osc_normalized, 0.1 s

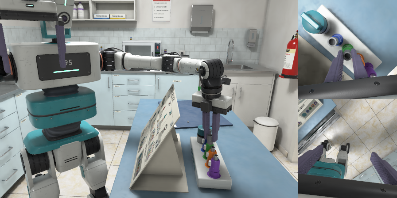R 344 -141 405, 0 0 -100, 0 -100 0, 128. L 586 360 127, -1 15 -99, 99 14 1, 21. Base. Camera 1002 -264 495, -75 59 -30, 62 79 1

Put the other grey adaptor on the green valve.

[0.000, 0.000, 0.000, 0.000, 0.000, 0.000, -1.00, -0.001, 0.003, -0.004, 0.000, 0.000, 0.000, 0.43, 0.000, 0.000, 0.000]
